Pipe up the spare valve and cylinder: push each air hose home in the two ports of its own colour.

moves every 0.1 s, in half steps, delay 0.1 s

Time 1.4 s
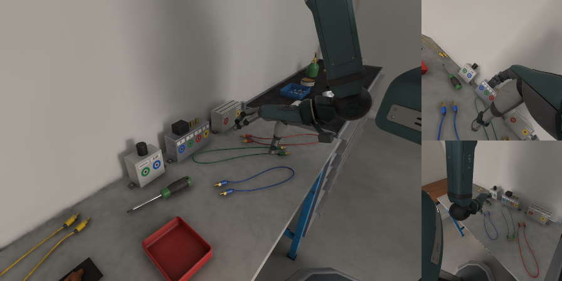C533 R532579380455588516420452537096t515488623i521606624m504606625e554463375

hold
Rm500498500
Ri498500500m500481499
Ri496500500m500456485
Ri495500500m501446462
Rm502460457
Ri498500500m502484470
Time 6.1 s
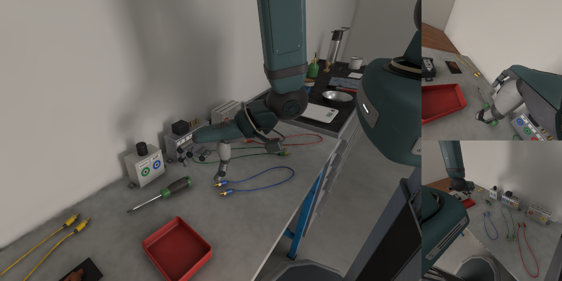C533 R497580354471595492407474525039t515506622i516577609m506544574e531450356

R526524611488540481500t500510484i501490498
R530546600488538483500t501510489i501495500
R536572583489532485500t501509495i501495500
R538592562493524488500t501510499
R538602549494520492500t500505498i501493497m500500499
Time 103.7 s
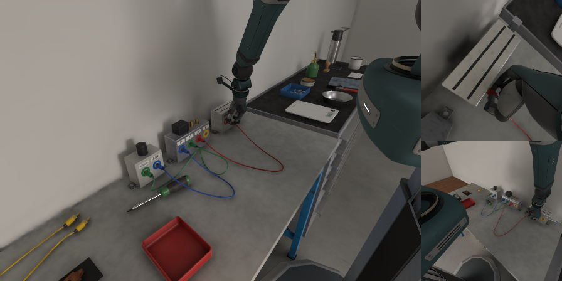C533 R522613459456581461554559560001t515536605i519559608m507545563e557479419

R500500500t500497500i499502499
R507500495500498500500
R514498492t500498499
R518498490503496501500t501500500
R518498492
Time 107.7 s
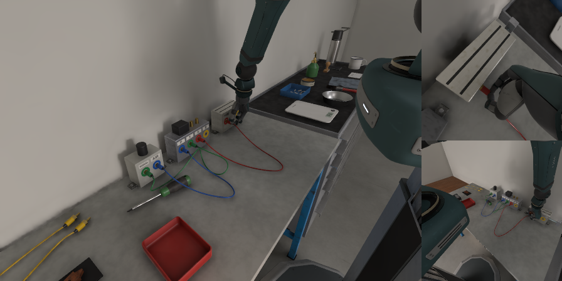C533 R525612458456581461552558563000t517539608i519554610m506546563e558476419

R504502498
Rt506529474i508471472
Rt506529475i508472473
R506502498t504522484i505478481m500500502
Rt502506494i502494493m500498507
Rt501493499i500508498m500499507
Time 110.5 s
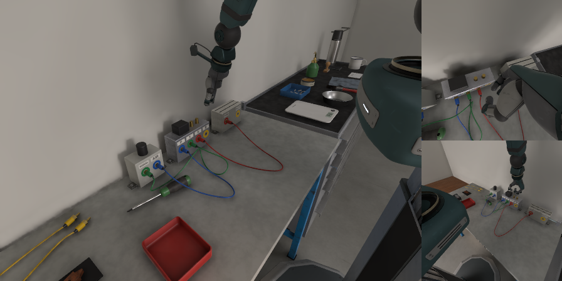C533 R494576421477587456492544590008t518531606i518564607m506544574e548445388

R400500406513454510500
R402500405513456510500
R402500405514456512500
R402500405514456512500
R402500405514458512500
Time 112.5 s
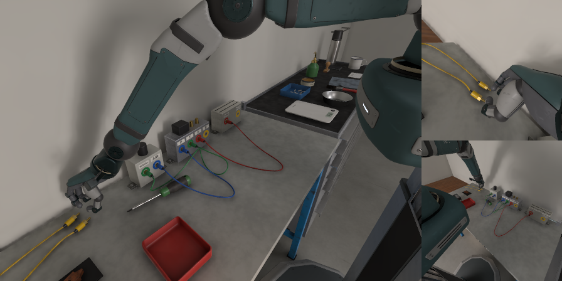C533 R420614349489597477406497535009t517530606i518564607m506544574e514500352

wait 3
R501500502
R501500502500500500500
hold
hold
R495512485500498500500
R491526469500496500500
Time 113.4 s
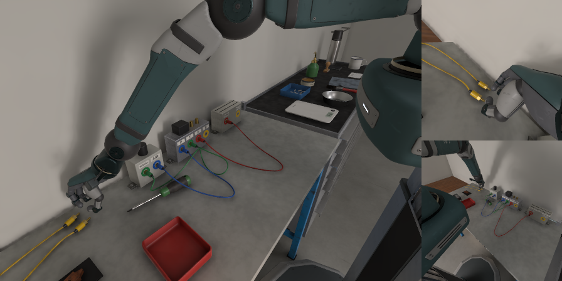C533 R420615349489597477406497535009t517530606i518564607m506544574e514501352

R490536467500494500500
R491536474
R495534485
R498528494
R500516500501500502500
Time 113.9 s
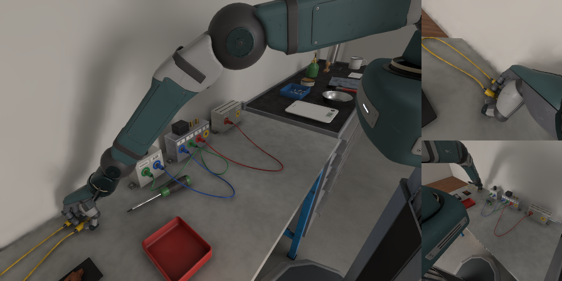C533 R418624343490597476405498532009t517530606i518564607m506544574e515513349

R500506500
hold
Rt500500501
hold
Rt500504501i501496501
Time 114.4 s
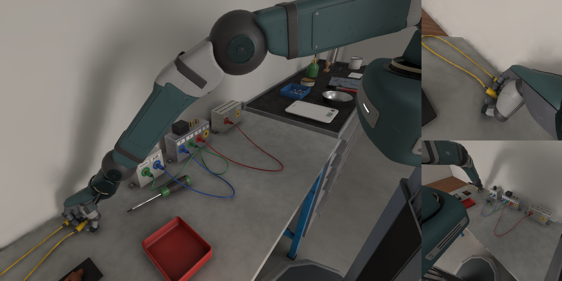C533 R418624343489597477405497532009t518530606i518564607m506544574e515514349

Rt500505501
Rt500504500i500495500
Ri500495500
Rt500498500i500498499
Rt500501499i501497498m500500498
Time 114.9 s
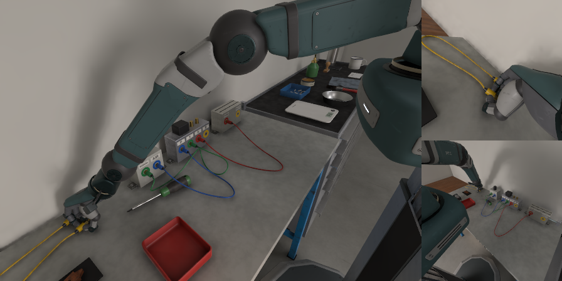C533 R418624343489597477405497532003t518533606i518559608m506544574e515514349

Rt500503498i501496497m500500497
Rm500500497
Rt500505499i501495498m500500497
Rm500500497
Ri501494498m500500497
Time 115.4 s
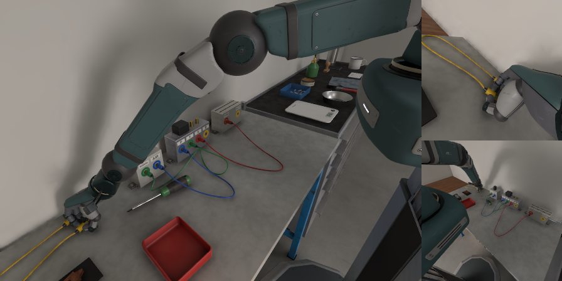C533 R418624343489597477405497532002t518534605i519558607m506544570e515514349

Rm500500497
R500502500m500500497
hold
Rm500500497
hold
hold
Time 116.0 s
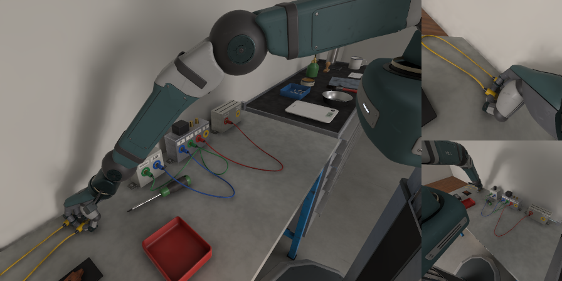C533 R418624343489597477405497532002t518534606i519558608m506544565e515514349

R504482500t500508497i501492496m500501499
R513464499500500500500t501510495i502490494
R541462495i501491495
R577472491500498500500t501506497i500494497
R600482494t501504499i500495498m500500499
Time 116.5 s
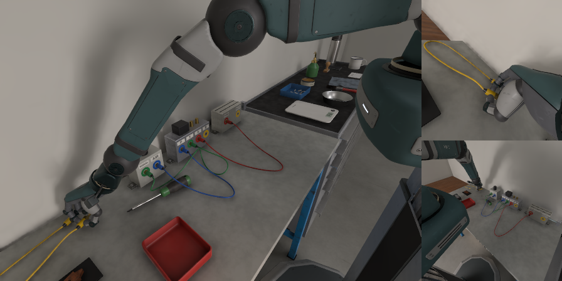C533 R424618342489597476405497532001t518535605i518558607m506545563e514498349

R611492500t501506498i501494497
R614498512499502498500t501507497i501493496
R612498523499506498500t501509496i502492496
R610500533499508498500t501510495i502491495
R608504538499508498500t501511494i502490494
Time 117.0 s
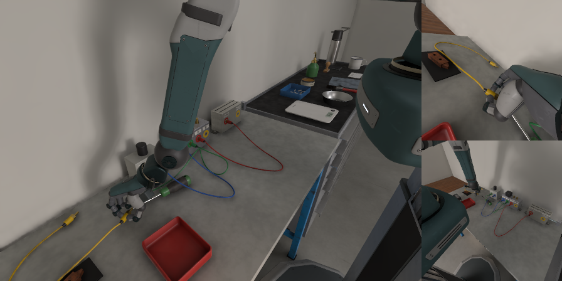C533 R453616345488596477406496534002t518534606i519558608m506545562e516483351

R603508543500510500500
R598512545500510500500t502511495i502489494
R583516540501510497500
R564522531499508498500
R537530519500506500500t501509495i500490495
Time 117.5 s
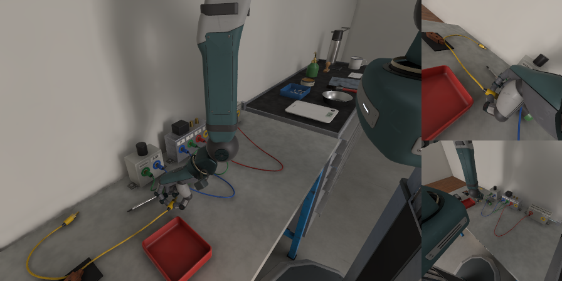C533 R479619356486597478409497542001t518535606i520557608m506545562e517482359

R513532510t501506497i499494497
R502520504t501505498i500495498
R501506502
hold
R500502500
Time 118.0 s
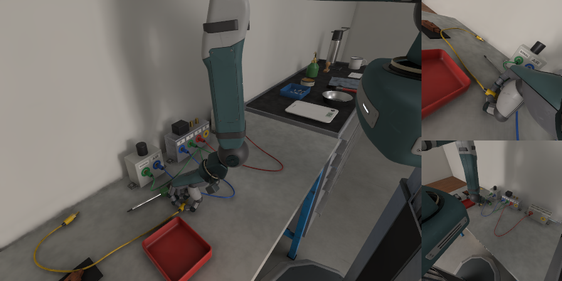C533 R482624358485597478410496544002t518534606i518558608m506545562e516487360

Rt501504498i501496498
Rt500501499i500498499
Rt500499500i500501500
Rt500496501i500503500
Rt500494501i500505500
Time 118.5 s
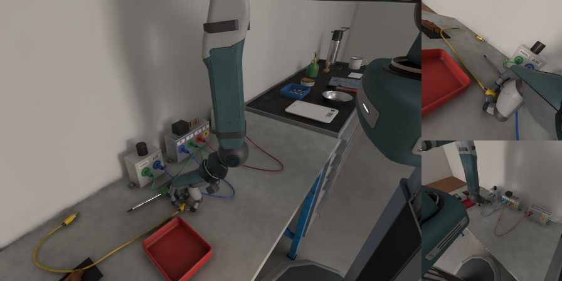C533 R482624358486597478410496544003t518534606i518559608m506545562e516487360

Rt499492500i499508499m500499505
Rt499493501i499505500m500499506
Rt499494501i499502500m500500506
Rm500500506
Rm500500506
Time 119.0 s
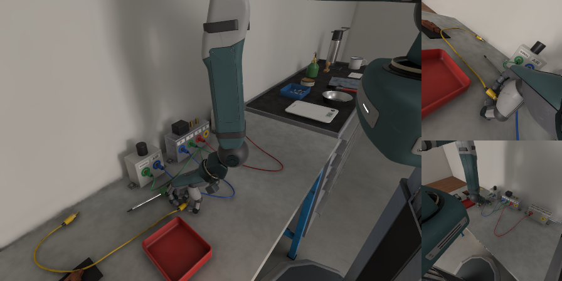C533 R482624358486597478410497544015t517525606i517566608m506544569e516487360

R502498499t499499501
R502480499499502498500
R501462502497504497500t500500501
R499456503485518491500t500503500
R498462501473532483500t501504500
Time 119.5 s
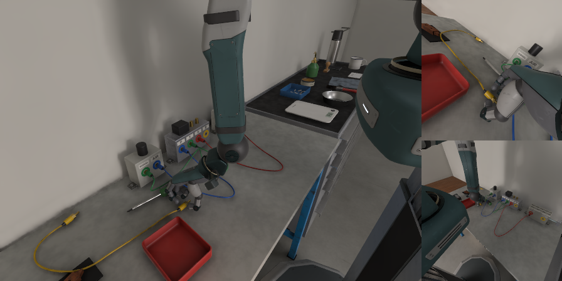C533 R482619358487596476411499547015t517524607i517566608m506544574e517479360

R496472502468540477500
R498480501467546475500
R499482503470548476500
R501484502472548475500
R503484501475548474500
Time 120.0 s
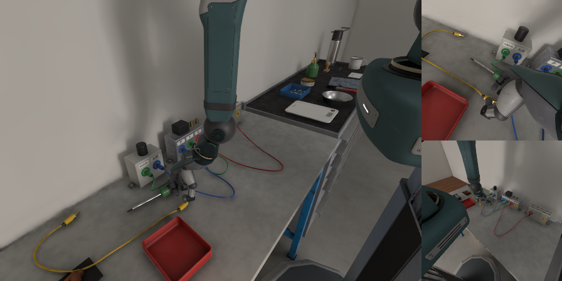C533 R482612357492588453440533573012t518528607i517566608m506544574e521470360

R500484500478550475500
R500486500480550474500
R502486499482550473500
R502488499485552471500
R501490497487552471500
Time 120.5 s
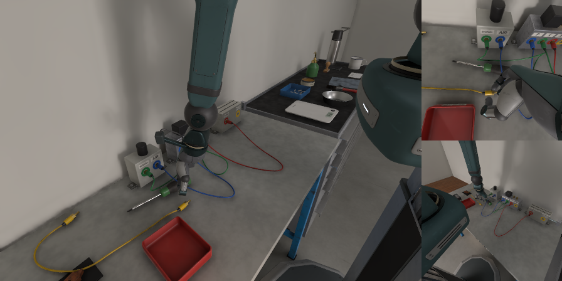C533 R482608356487580442489557581012t518528607i517566608m506544574e522465359

R500494496492552471500
R500498496494552472500
R500502496498550470500
R500506496502550469500
R502508495504552468500
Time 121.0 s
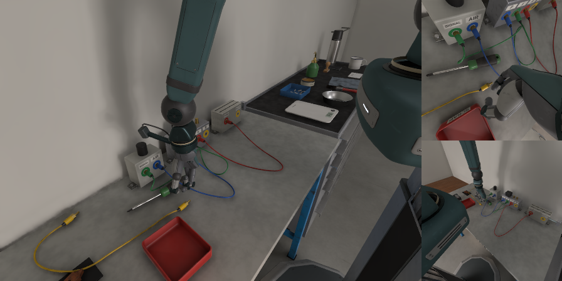C533 R482607355481582446543557570012t518528607i517566608m506544574e521468357

R501510493508550468500
R499512492513550468500
R499512492514548468500
R499512492519546468500
R499512492521546469500
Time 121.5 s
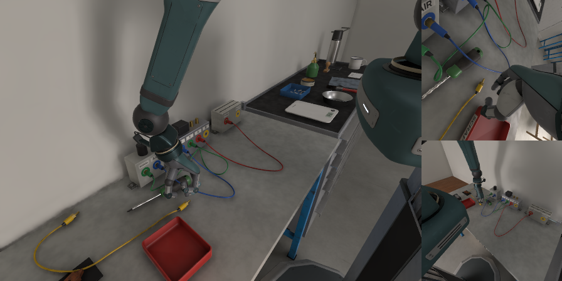C533 R482610354485592463584531544012t518528607i517566608m506544574e517480354

R497512493525544467500
R497512493526540469500
R498512494525532476500
R499508498519524483500
R500504500511512491500
